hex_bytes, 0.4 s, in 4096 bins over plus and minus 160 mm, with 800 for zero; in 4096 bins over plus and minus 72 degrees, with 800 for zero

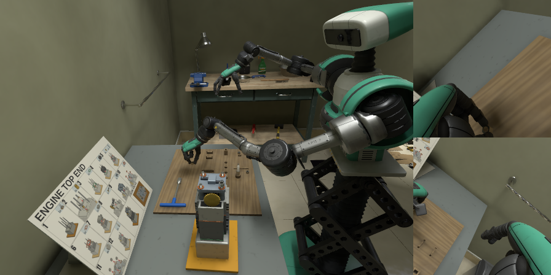R 93 325 1143, -1 100 -1, -100 -1 4, 96, tips 15 -13 123, 23 104 125, 6 106 125, -10 40 66, -22 39 59. L -88 581 931, 1 100 -1, 98 -2 -19, 1, tips 15 -36 124, 16 -60 126, 7 -44 64, -10 -42 58, -22 -41 52. Base. Camera 646, -2 44 90, 100 4 0

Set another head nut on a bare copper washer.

800800800800800800000800800800800800800800800800800800800800800800800801787800800800FFF800800800800800800800800800800800800800800800800800800
